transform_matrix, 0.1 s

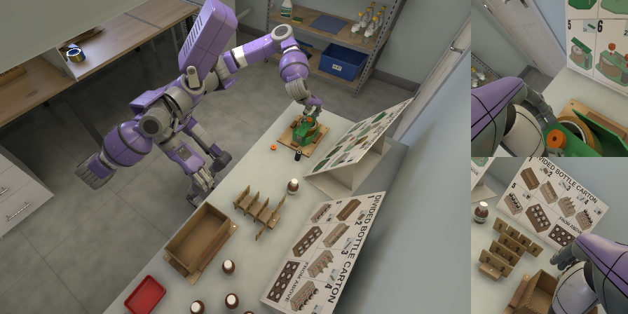R 409 -306 237, 0 0 -100, 100 0 0, 96, tips 15 -12 123, 21 106 124, 4 106 125, -13 107 122. L 548 275 104, 0 0 -100, -40 -92 0, 33, tips 15 -23 124, 23 -70 125, 7 -71 125, -10 -40 63. Base. Camera 794 -569 935, -38 46 -81, 80 60 -3
right matrix: 0.000 1.000 -0.001 0.409 1.000 0.000 0.002 -0.306 0.002 -0.001 -1.000 0.237; gripper: 0.096; thumb: 0.015 -0.012 0.123; index: 0.021 0.106 0.124; middle: 0.004 0.106 0.125; ring: -0.013 0.107 0.122
left matrix: 0.916 -0.400 -0.003 0.548 -0.400 -0.916 -0.002 0.275 -0.002 0.003 -1.000 0.104; gripper: 0.033; thumb: 0.015 -0.023 0.124; index: 0.023 -0.070 0.125; middle: 0.007 -0.071 0.125; ring: -0.010 -0.040 0.063
base: 0.000 0.000 0.000

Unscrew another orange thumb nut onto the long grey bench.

right matrix: 0.000 1.000 0.000 0.410 1.000 0.000 0.000 -0.305 0.000 0.000 -1.000 0.238
left matrix: 0.608 -0.794 -0.005 0.549 -0.794 -0.608 -0.006 0.275 0.002 0.008 -1.000 0.104; thumb: 0.015 -0.022 0.124; ring: -0.010 -0.040 0.065
